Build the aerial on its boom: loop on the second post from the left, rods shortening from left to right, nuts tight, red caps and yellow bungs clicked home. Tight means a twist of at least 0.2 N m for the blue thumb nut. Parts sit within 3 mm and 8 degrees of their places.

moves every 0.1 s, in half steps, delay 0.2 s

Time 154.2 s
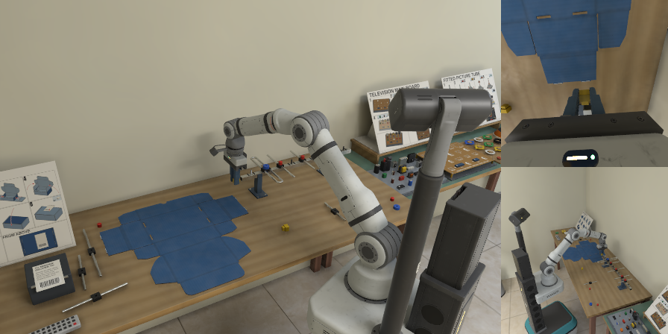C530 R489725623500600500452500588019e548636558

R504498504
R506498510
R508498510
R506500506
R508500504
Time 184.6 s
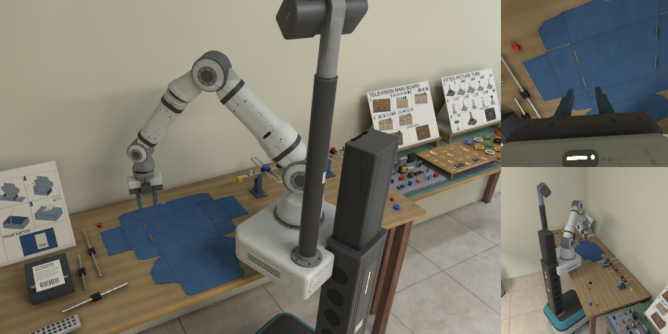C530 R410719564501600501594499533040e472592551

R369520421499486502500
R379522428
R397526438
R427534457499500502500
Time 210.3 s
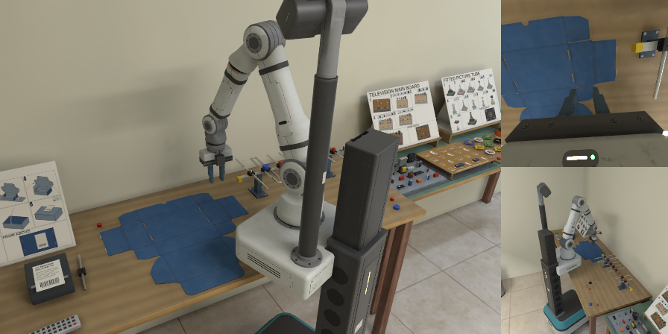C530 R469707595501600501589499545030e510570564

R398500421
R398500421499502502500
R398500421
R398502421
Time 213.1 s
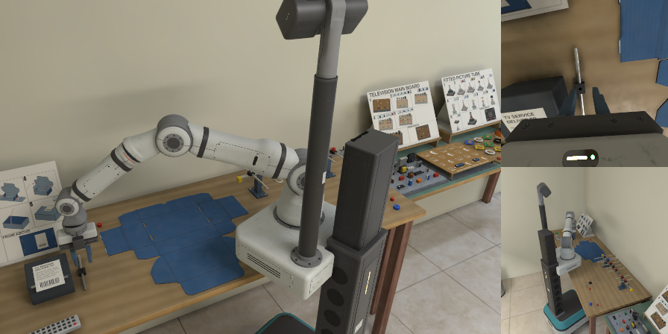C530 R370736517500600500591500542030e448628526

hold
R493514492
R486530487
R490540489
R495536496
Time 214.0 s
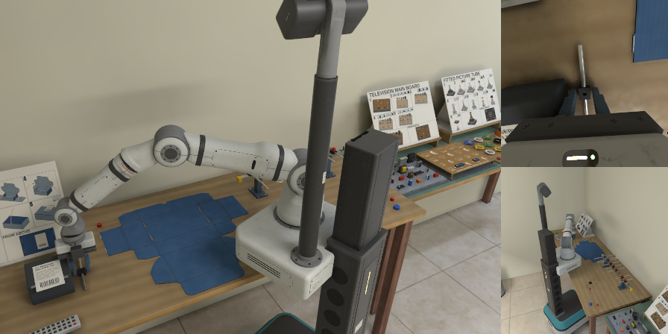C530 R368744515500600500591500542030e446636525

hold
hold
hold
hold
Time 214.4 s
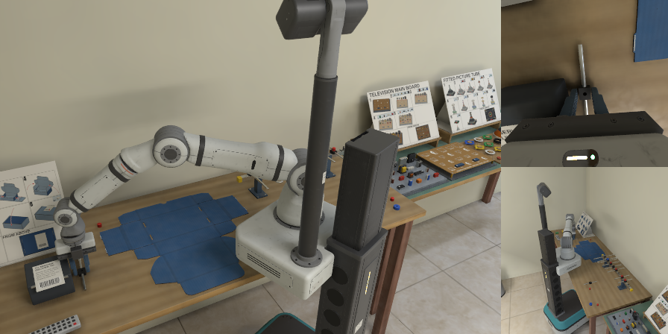C530 R368744515500600500591500542022e446636524

R500500500
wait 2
R500476500
R500450500
R500414500
R502390501
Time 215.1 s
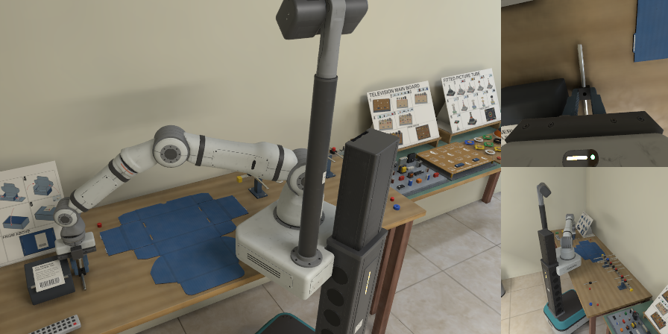C530 R368743515500600500591500542021e446635525

R503372504
R513372510
R544398534
R578432559
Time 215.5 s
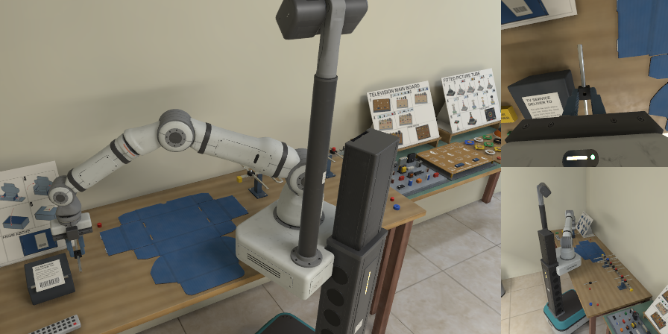C530 R368722515500600500591500542021e451622525

R603466577
R609486582500498500500
R611498583
R610500585
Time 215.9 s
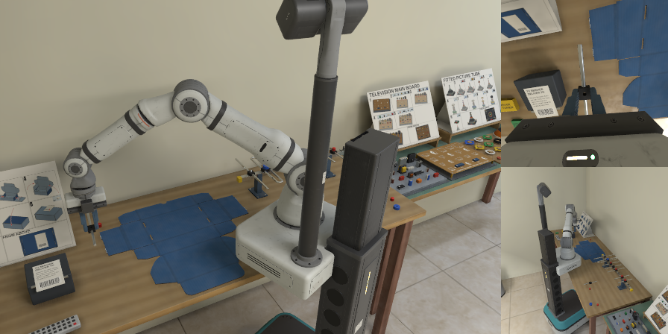C530 R382707525499600500591501542021e462601531

R610498585
R610498585
R611498583501498498500
R611498583
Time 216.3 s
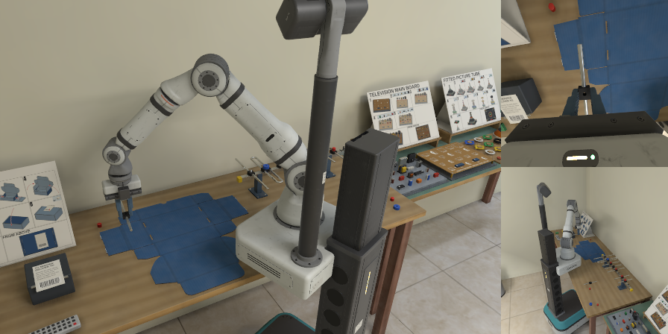C530 R404706542499600500591501542021e475587540

R610498585
R610498585
R610498585501498498500
R611498583
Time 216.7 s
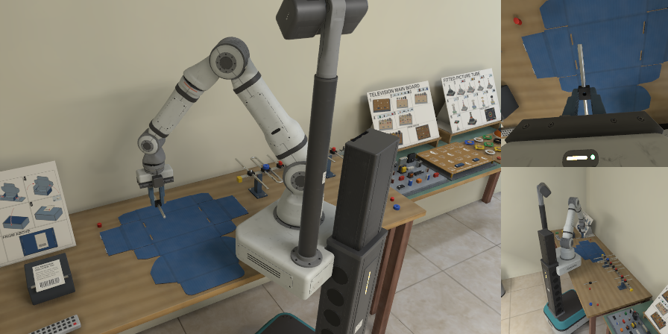C530 R427706559499600500590501543021e488578548

R609498584
R609496584
R609496584503498499500
R609498584
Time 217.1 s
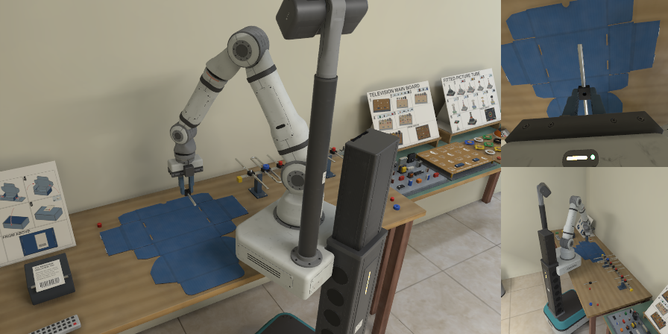C530 R450706576500600499590501544021e501572555

R609498584
R609498587
R609498587501498498500
R609498587
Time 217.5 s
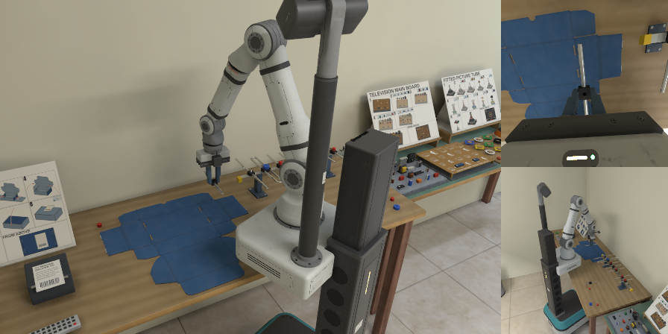C530 R472705593499600500589501545021e513569561

R608498586
R608498586
R609500587501498498500
R609500587
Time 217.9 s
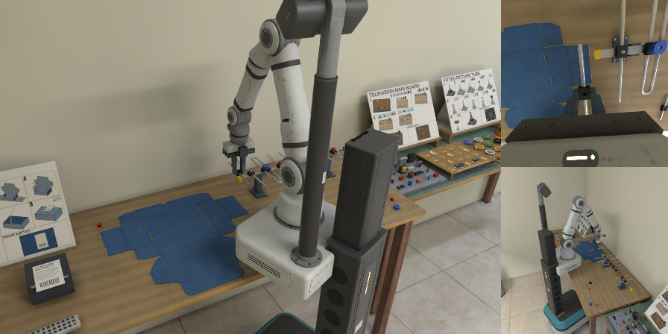C530 R495705611499600500589501546021e523568568

R609498589
R609498587
R611498588501498498500
R610500589
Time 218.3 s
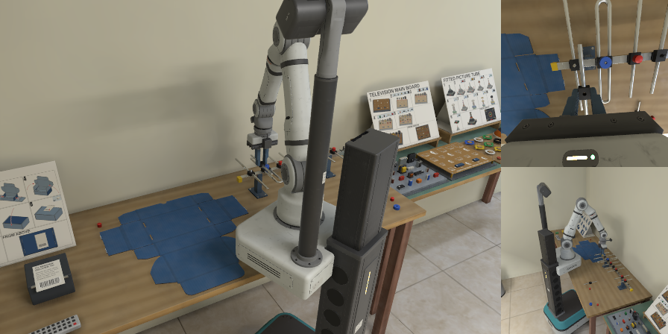C530 R517705628499600500589501546021e532570576

R610498589
R610498589
R610500589501498498500
R610500589
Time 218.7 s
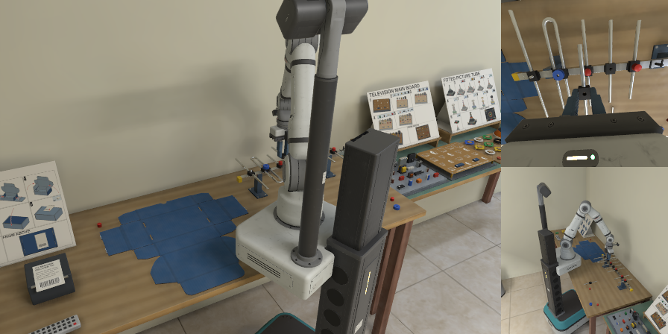C530 R540704645499600499588501547021e541574586

R608502586
R599506577503498499500
R572524558
R543538536
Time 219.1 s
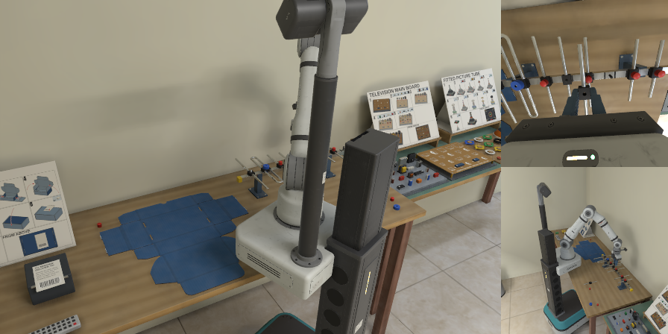C530 R562704662499600499588501548021e551581596

R518536517
R506524507
R502512501
R500508500
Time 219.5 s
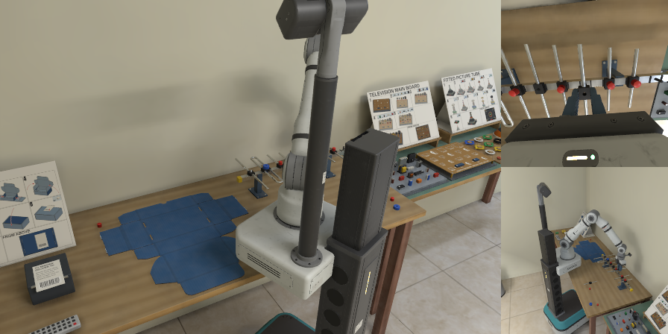C530 R572710670500600500587500549021e557588603

hold
hold
hold
R501504498
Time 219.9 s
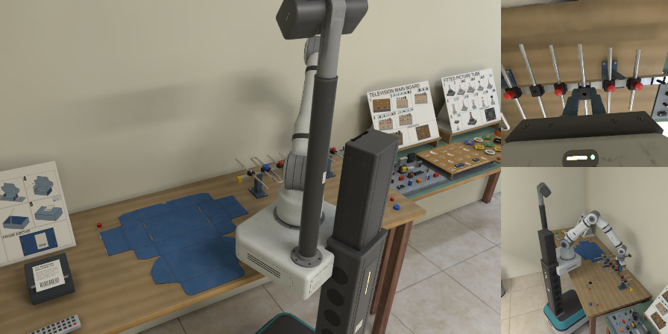C530 R573712670500600500587500549021e557589604

R504508497
R504510497
R501510498
R498512499
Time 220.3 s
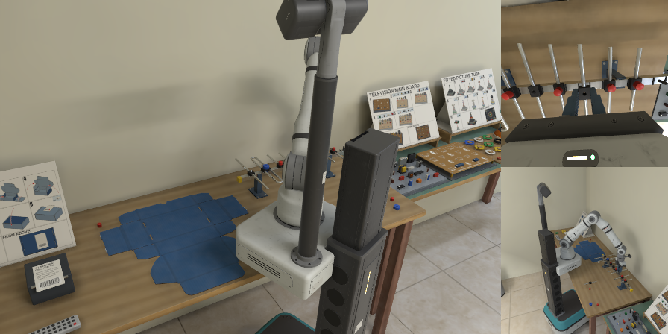C530 R573713670500600500587500549021e558589605

R498514499
R500518500
R500522500
R500522500
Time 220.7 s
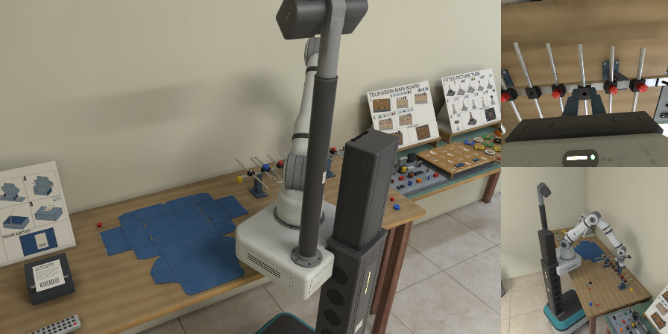C530 R573716670500600500587500549021e558590606

R500516500
R500508500
hold
hold
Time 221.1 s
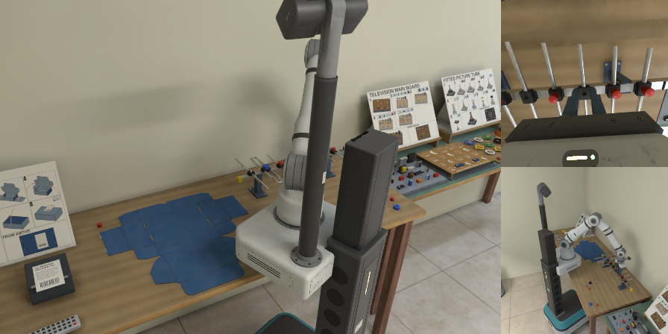C530 R573719670500600500587500549021e558592608

R500502500500500500513
hold
hold
hold
hold
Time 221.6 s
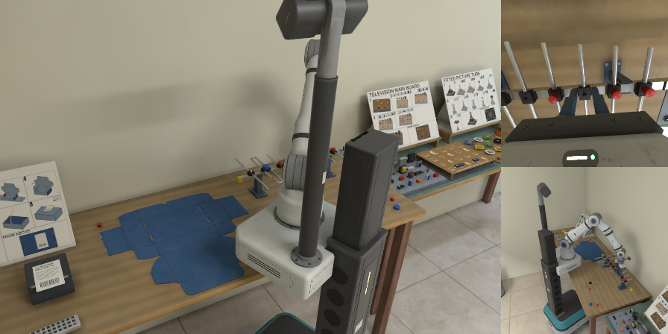C530 R573720670500600500587500549033e558593608

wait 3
R501478498
R502458492
R507440470
R513440444500500500506
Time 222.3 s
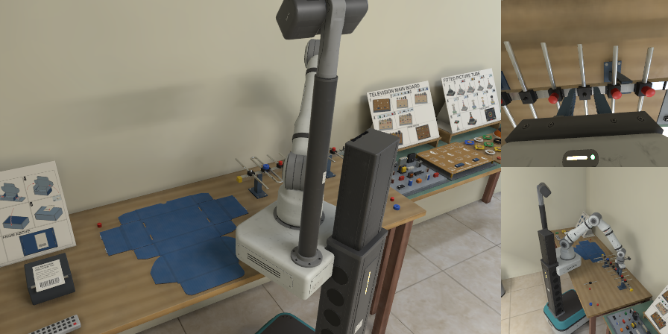C530 R573719670500600500587500549034e558592607

R519458418
R522482402498502499500
R525498395
R525504395
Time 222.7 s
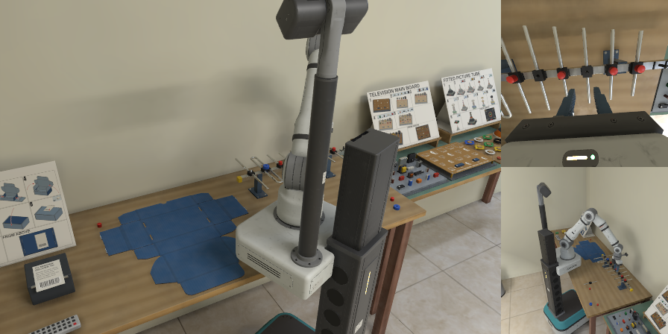C530 R575708659500600501587500549039e558582596

R523512394500502500500
R522522396
R523536400
R521546404
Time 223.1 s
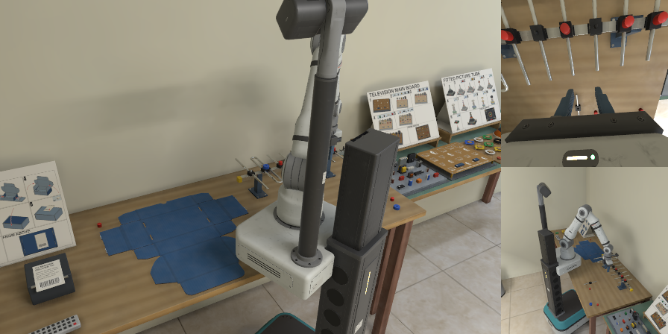C530 R580708638500600501588500547040e560576585

R521554408
R519560412
R516568424498502499500
R513570440
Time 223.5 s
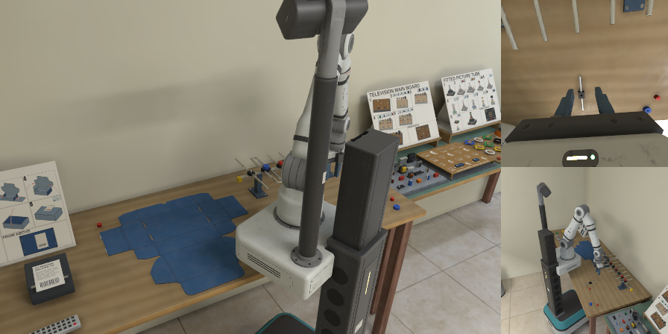C530 R585717618500600501588500547040e566575582

R509564462
R505550480
R501532494
R500520500
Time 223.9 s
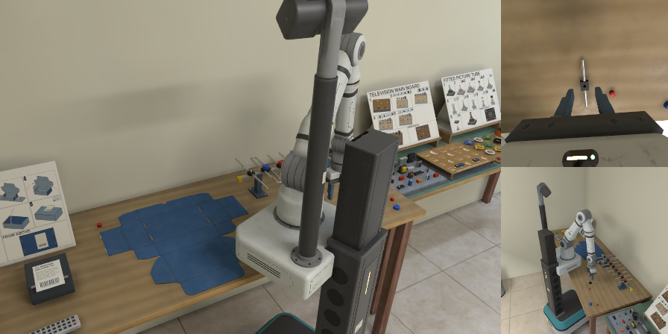C530 R587732605500600500589500546040e576582588

R502510501
hold
R500500500
hold
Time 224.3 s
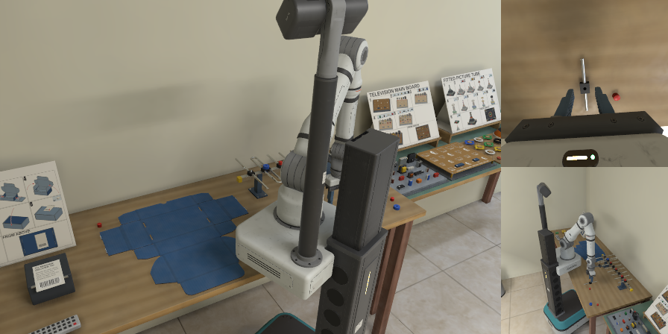C530 R588737604500600500589500546040e579586592

hold
R500500500
R500504500
R502518496
R504532495
R504538495500502500500
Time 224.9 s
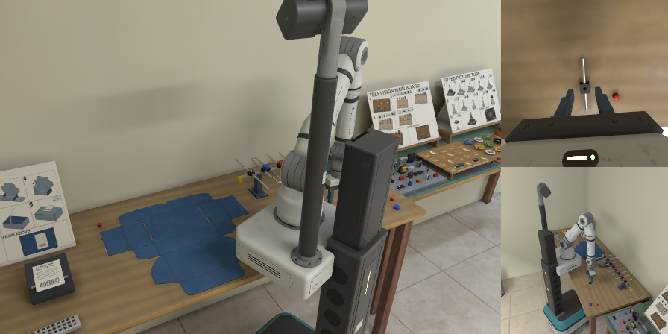C530 R588737604500600500589500546040e579587592

R501534498
R498520499
hold
R500500500
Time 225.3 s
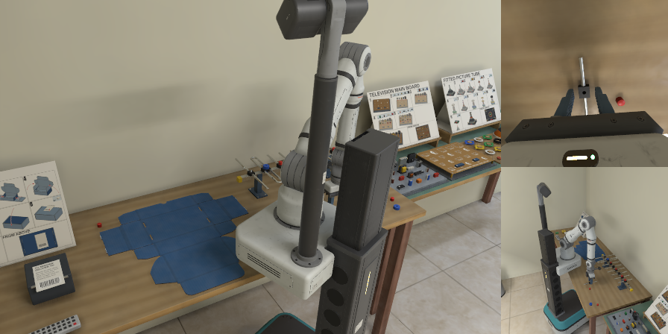C530 R588744604500600500589500546040e583593597

R500500500500500500470
R500500500
hold
hold
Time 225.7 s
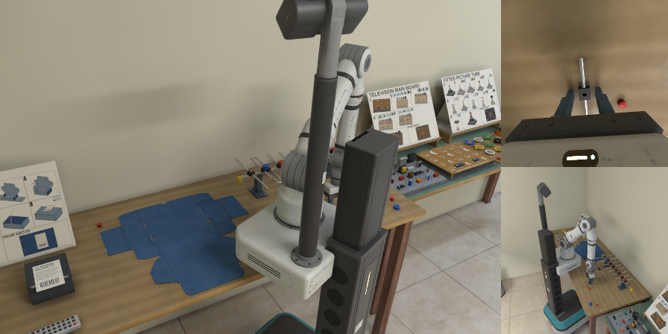C530 R588745604500600500589500546040e584594598

hold
hold
hold
hold
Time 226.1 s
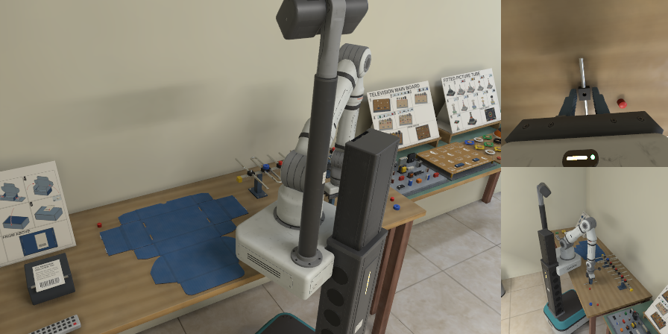C530 R588745604500600500589500546025e584594598

hold
hold
R500478500
R501456503
R504430515
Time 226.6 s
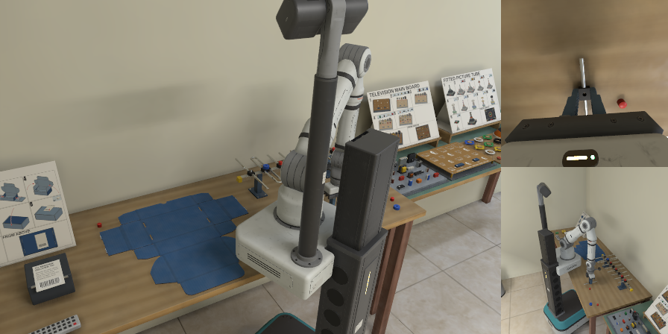C530 R588745604500600500589500546021e584594598

R509418533
R514414555
R516420569500498500500
R519426582
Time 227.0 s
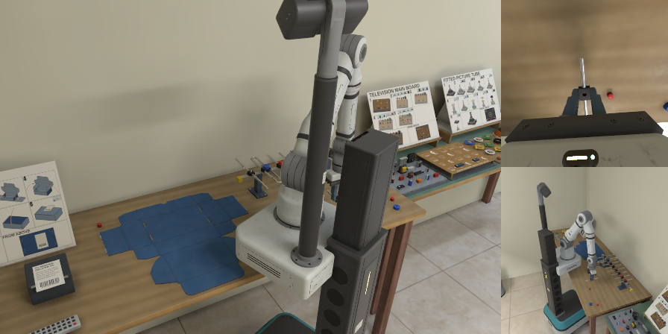C530 R589730608500600500589500546021e577583589

R522432585
R522440590
R522448594
R524460600
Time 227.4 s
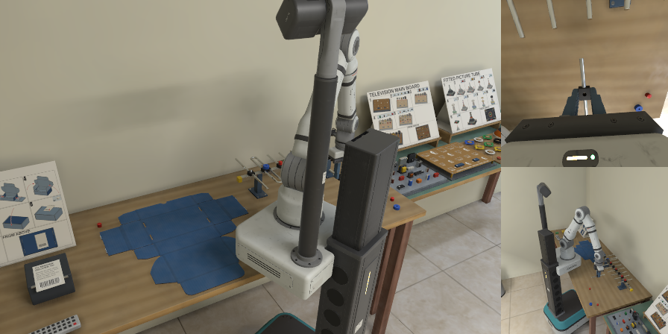C530 R593715624500600500589500546021e569577583

R526472605502498501500
R527484608
R526490609
R527492608500498500500
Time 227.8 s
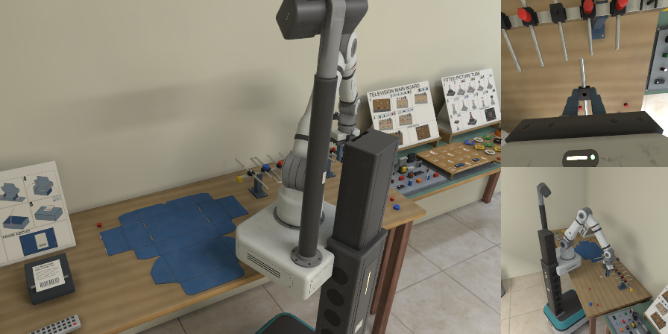C530 R598707645500600500588500547021e569579588

R527492608
R526494609
R526494609
R526500605
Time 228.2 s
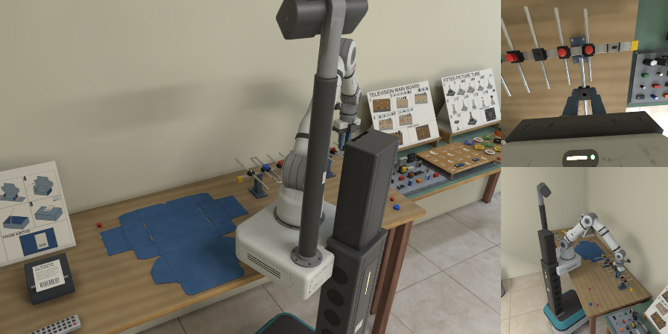C530 R604705667500600499588500548021e572589599

R524506595
R515522567
R509534537
R503532512
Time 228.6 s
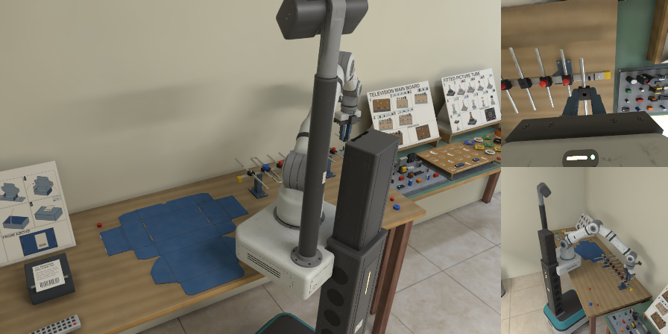C530 R609706687500600499588500548021e575602611

R503520504502498501500
R500510500
R501504498500500500500
hold
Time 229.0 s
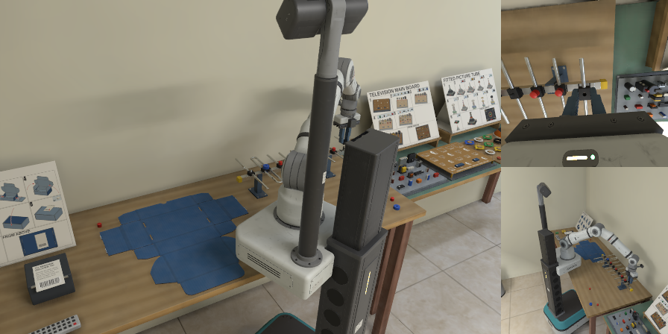C530 R609711690500600500587500549021e576609615

hold
R500506496
R501512494
R503512495
R501508498
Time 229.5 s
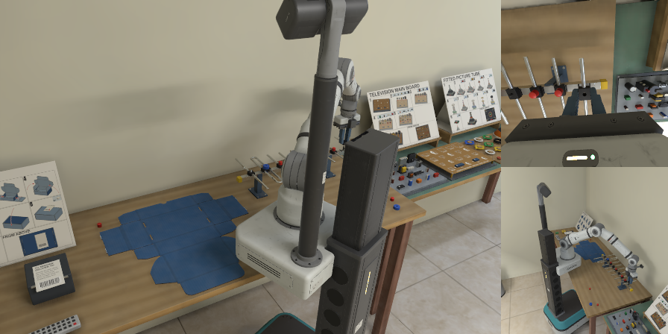C530 R609712690500600500588500548021e576609615

R500510500
R500514500
R500520500
R500522500
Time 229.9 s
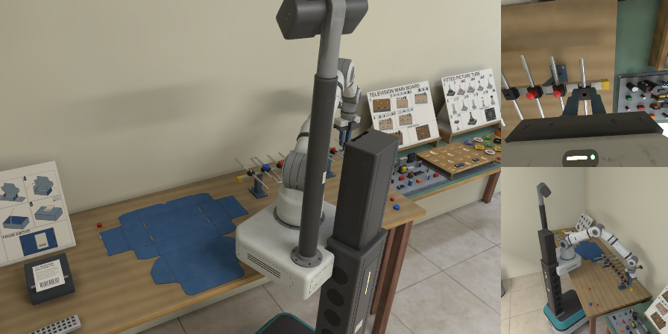C530 R610714689500600500588500548021e577609616

R500520500
R500516500
hold
hold
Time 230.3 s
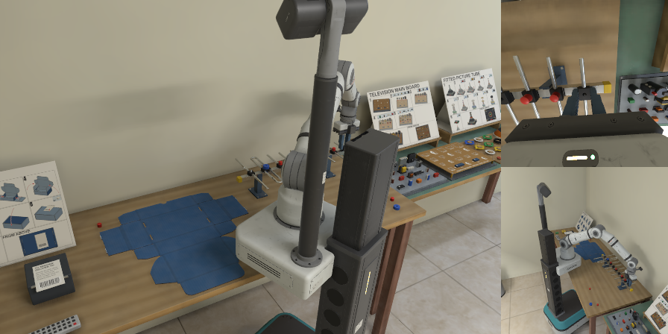C530 R610718689500600500588500548021e577612617

R500504500500502500513
hold
hold
hold
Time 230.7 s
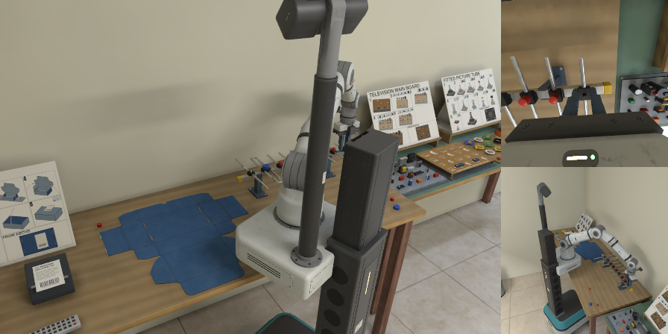C530 R610719690500600500588500548022e577612617

hold
hold
R501478498
R504454491500498500510
R517438468
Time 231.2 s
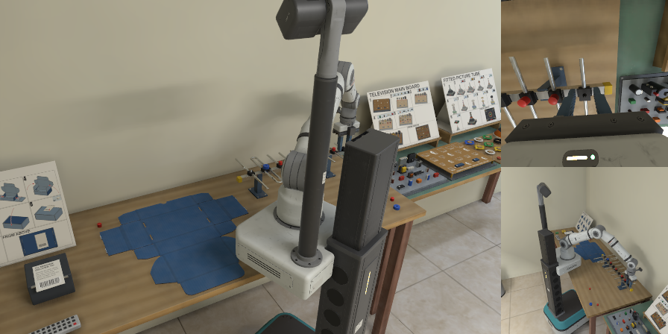C530 R610720690500600500588500548034e577612617

R531440444500498500500
R544460421500496500500
R551484407
R554504399498496499500
